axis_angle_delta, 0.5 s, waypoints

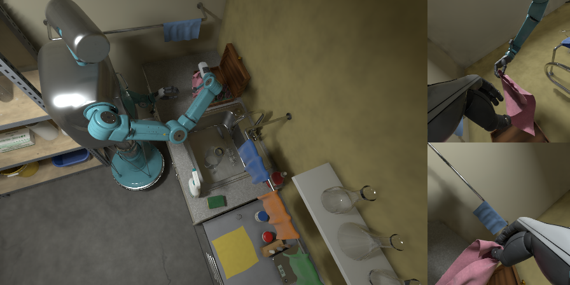R 534 26 366, 12 48 -87, 10 87 49, 0, tips 15 43 122, 21 55 124, 4 54 123. L 404 70 158, 97 -20 -16, -16 0 -99, 33, tips 15 -23 124, 21 -71 125, 4 -71 125. Base. Camera 172 -710 1278, 27 32 -91, 92 -36 15

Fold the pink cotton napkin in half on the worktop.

right position: 0.5 0.9 0.1; rotation: 0.24 -0.37 -0.90 0.1; thumb: 0.2 1.2 -0.5; index: -0.1 -0.9 -0.3; middle: 0.0 -0.2 -0.1
left position: -0.2 -0.3 -0.6; rotation: -0.02 0.39 -0.92 0.1; gripper: 3.3; thumb: 0.0 0.0 0.0; index: 0.0 0.1 0.0; middle: 0.0 0.1 0.0
base: 0.0 0.0 0.0
